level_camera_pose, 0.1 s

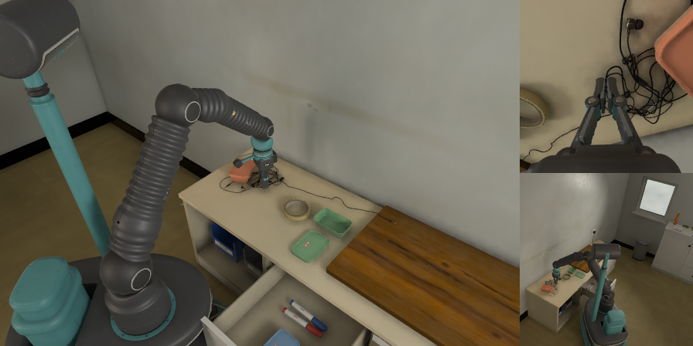R -21 854 1044, 0 100 0, -39 0 92, 1. Camera 1282, -3 61 79, 100 4 0
R495714511500600500461500592001

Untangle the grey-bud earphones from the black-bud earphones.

R494713506500600500452500588000
